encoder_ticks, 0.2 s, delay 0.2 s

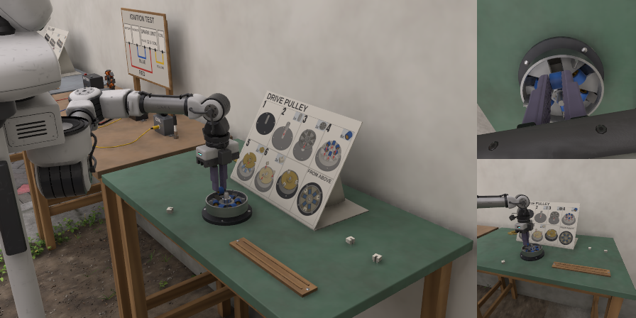R joints -74 97 87 118 -98 -90 38, 654 108 74, -1 0 -100, 99 14 -1, 14. Torso joints 627. Base. Camera 104 -1110 676, 42 83 -37, 89 -46 -4
1206,3155,3034,3387,928,1027,2483,14,627,0,0,2048

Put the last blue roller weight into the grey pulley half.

1207,3132,3064,3392,963,1043,2479,12,627,0,0,2048
